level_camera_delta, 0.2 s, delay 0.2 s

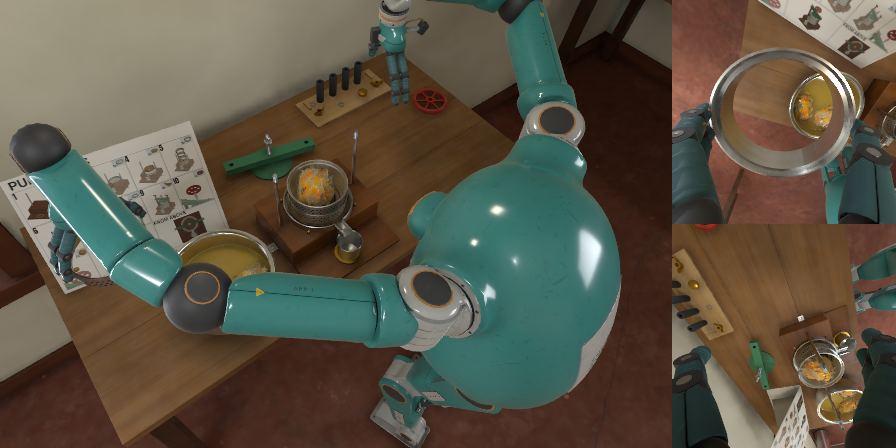R 129 759 928, 0 100 -1, 32 0 -95, 126, tips 0 -88 137, 12 87 139, -12 87 139. L -395 746 462, 0 100 0, 62 0 79, 126, tips 0 80 143, 12 -81 142, -12 -82 142. Base. Camera 1104, 2 83 56, 100 -2 0

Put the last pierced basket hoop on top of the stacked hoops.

R500500500500500500500t500500500i500500500m500500500 L566472578499485500500t500477508i500517506m500518507 B500500500
